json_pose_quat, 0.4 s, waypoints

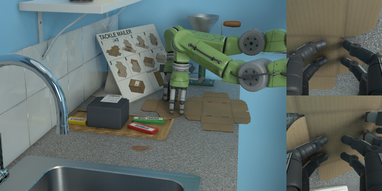R 641 -73 24, -9 38 -92, -23 89 39, 22, tips 19 -18 146, 18 20 147, -18 20 147, -18 -20 146. L 581 21 18, 5 1 -100, -25 97 0, 27, tips 18 22 146, 18 -21 146, -18 -20 147, -18 21 147. Base. Camera 121 1423 532, 37 -88 -30, -92 -40 1
{"right": {"position": [0.641, -0.073, 0.024], "rotation": [0.020, 0.121, -0.973, -0.197], "gripper": 0.022, "thumb": [0.019, -0.018, 0.146], "index": [0.018, 0.020, 0.147], "middle": [-0.018, 0.020, 0.147], "ring": [-0.018, -0.020, 0.146]}, "left": {"position": [0.581, 0.021, 0.018], "rotation": [0.023, -0.126, 0.992, 0.001], "gripper": 0.027, "thumb": [0.018, 0.022, 0.146], "index": [0.018, -0.021, 0.146], "middle": [-0.018, -0.020, 0.147], "ring": [-0.018, 0.021, 0.147]}, "base": [0.000, 0.000, 0.000]}

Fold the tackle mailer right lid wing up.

{"right": {"position": [0.643, -0.073, 0.032], "rotation": [0.023, 0.121, -0.973, -0.195], "gripper": 0.025, "thumb": [0.019, -0.021, 0.147], "middle": [-0.018, 0.019, 0.146], "ring": [-0.018, -0.019, 0.146]}, "left": {"position": [0.579, 0.024, -0.001], "rotation": [0.032, -0.125, 0.992, 0.005], "gripper": 0.039, "thumb": [0.018, 0.028, 0.149], "index": [0.018, -0.029, 0.149], "middle": [-0.018, -0.021, 0.147]}}
